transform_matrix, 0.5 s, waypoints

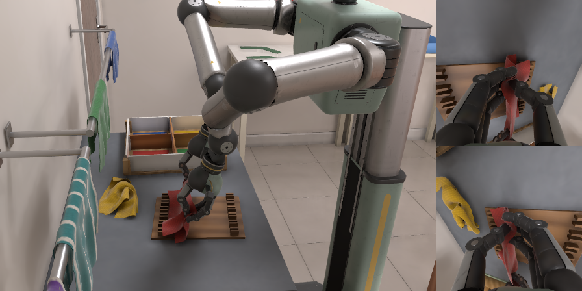R 452 -44 81, 35 -2 -94, -93 10 -35, 0, tips 0 -7 143, 23 -2 144, 0 11 148, -23 -2 144. L 468 141 78, 34 -3 -94, 93 -10 34, 0, tips 0 8 143, 23 4 144, 0 -9 148, -23 3 144. Base. Camera 572 1188 800, -15 -89 -44, -99 15 3
right matrix: -0.104 -0.932 0.346 0.452 -0.994 0.102 -0.025 -0.044 -0.012 -0.347 -0.938 0.081; gripper: 0.000; thumb: 0.000 -0.007 0.143; index: 0.023 -0.002 0.144; middle: 0.000 0.011 0.148; ring: -0.023 -0.002 0.144
left matrix: 0.109 0.934 0.341 0.468 0.994 -0.104 -0.032 0.141 0.005 0.343 -0.939 0.078; gripper: 0.000; thumb: 0.000 0.008 0.143; index: 0.023 0.004 0.144; middle: 0.000 -0.009 0.148; ring: -0.023 0.003 0.144
base: 0.000 0.000 0.000

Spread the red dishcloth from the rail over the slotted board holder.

right matrix: -0.103 -0.915 0.390 0.430 -0.995 0.099 -0.030 -0.042 -0.011 -0.391 -0.920 0.063; thumb: 0.000 0.002 0.138; index: 0.023 -0.003 0.143; middle: 0.000 -0.002 0.143; ring: -0.023 -0.003 0.143
left matrix: 0.108 0.917 0.385 0.447 0.994 -0.102 -0.037 0.144 0.005 0.386 -0.922 0.061; thumb: 0.000 -0.002 0.139; middle: 0.000 0.003 0.143; ring: -0.023 0.004 0.143
